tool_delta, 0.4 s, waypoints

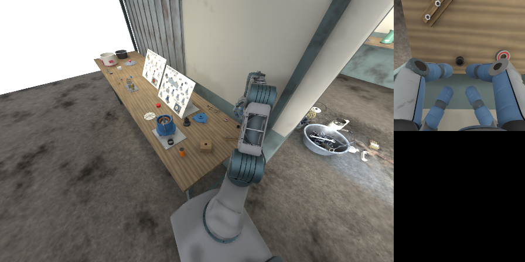R 316 612 698, -1 100 -1, 11 1 99, 36, tips 0 -28 158, 27 0 158, 0 28 157, -28 0 157. Base. Camera 733, 0 74 67, 100 0 0

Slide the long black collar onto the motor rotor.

R498505603499499501501t500500500i500500500m500500500r500500500 B500500500
